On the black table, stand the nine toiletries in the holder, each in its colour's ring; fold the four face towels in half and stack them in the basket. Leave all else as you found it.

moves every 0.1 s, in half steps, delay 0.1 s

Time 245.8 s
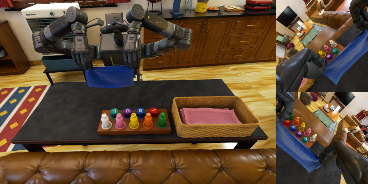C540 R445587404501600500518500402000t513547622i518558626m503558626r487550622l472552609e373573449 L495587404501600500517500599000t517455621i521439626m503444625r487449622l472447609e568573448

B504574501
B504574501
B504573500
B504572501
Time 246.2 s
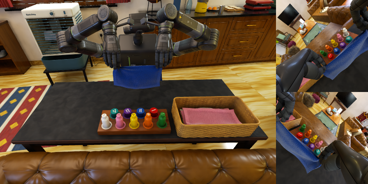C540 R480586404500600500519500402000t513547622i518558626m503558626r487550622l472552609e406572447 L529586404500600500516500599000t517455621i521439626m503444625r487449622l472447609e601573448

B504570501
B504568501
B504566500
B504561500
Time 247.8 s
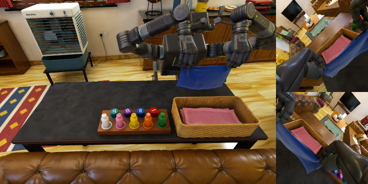C540 R559586400500600500519500402000t513547622i518558626m503558626r487550622l472552609e485573443 L609586401500600500516500599000t517455621i521440626m503444625r487449622l472447609e680573445

hold
hold
hold
hold
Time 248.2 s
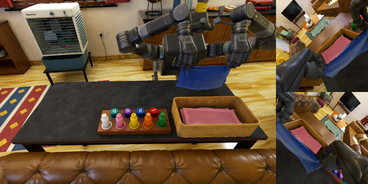C540 R559586400500600500519500402000t513547622i518558626m503558626r487550622l472552609e485573443 L608586401500600500516500599000t517455621i521440626m503444625r487449622l472447609e680573445

hold
R500496496 L500496496
R501494490 L501494490
R502492482 L502492482
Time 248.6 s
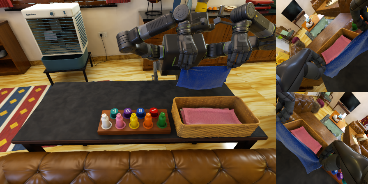C540 R559586400500600500519500402000t513547622i518558626m503558626r487550622l472552609e485573443 L608586400500600500516500599000t517455621i521440626m503444625r487449622l472447609e680573445

R503490476 L501492476
R504488466 L502490466
R504486458 L502488458
R503488454 L505486454
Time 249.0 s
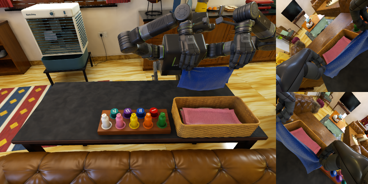C540 R559585395500600500519500402000t513547622i518558626m503558626r487550622l472552609e488572441 L609585395500600500516500599000t517455621i521440626m503444625r487449622l472447609e678573443

R503488454 L503488452
R503490452 L503490452
R503492452498502500500 L503492452498502500500
R503496452 L503496452
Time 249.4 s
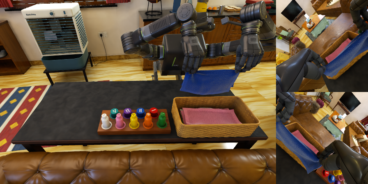C540 R560583385500600500519500402000t513547622i518558626m503558626r487550622l472552609e492572439 L609583385500600500516500599000t517455621i521440626m503444625r487449622l472447609e674573441

R501500452 L503500452e479502488
R501510456 L501512456
R502522464 L502522464
R502534480 L500534480
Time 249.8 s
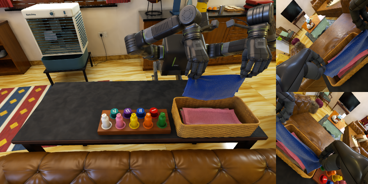C540 R560584375500600500518500402000t513547622i518558626m503558626r487550622l472552609e497573436 L610583375500600500517500599000t517455621i521439626m503444625r487449622l472447609e671574438

R500544496 L500542496
R499546512 L501546510
R500544520500502500500 L500544520
R501540528 L501540528
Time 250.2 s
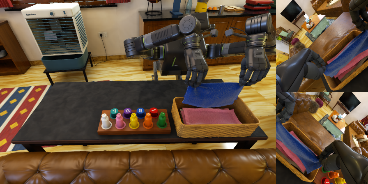C540 R561592373500600499518499402000t513547622i518558626m503558626r487550622l472552609e495577434 L610592373500600500517500599000t517455621i521439626m503444625r487449622l472447609e673578437

R501536532 L501536532
R499528530e479510506 L501528530e521514506
R499520526e485504506 L499520526e515506506
R500514522 L500514522502502500500
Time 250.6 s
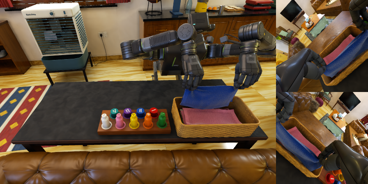C540 R561600378500600499517499402000t513547622i518558626m503558626r487550622l472552609e490580435 L610600378500600499517501599000t517455621i521439626m503444625r487449622l472447609e678582438

R500512516 L500510516
L501506508
hold
L500498502
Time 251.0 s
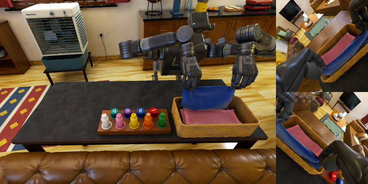C540 R561602381500600499517499402000t513547622i518558626m503558626r487550622l472552609e488581436 L610602381500600500517500598000t517455621i521440626m503444625r487449622l472447609e680583439

hold
hold
hold
hold
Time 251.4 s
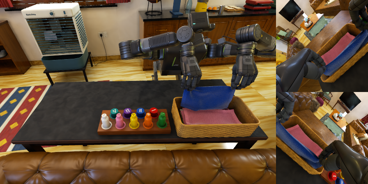C540 R561602381500600500517500402000t513547622i518558626m503558626r487550622l472552609e488581436 L610602381500600500518500598000t517455621i521440626m503444625r487449622l472447609e680583439

R502494502 L502496502
hold
hold
L500496502
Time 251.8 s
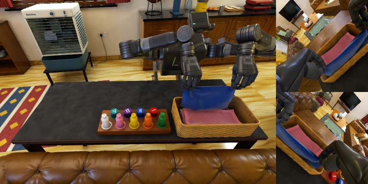C540 R561602381500600500517500402000t513547622i518558626m503558626r487550622l472552609e488581436 L610602381500600500518500598000t517455621i521440626m503444625r487449622l472447609e680583439

hold
hold
hold
hold
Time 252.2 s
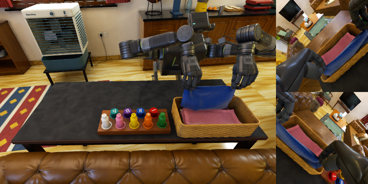C540 R561602381500600500517500402000t513547622i518558626m503558626r487550622l472552609e488581436 L610602381500600500518500598000t517455621i521440626m503444625r487449622l472447609e680583439

R500498500 L500498500
R500498496 L500498496
R501500490 L501500490
R499500486 L499500486
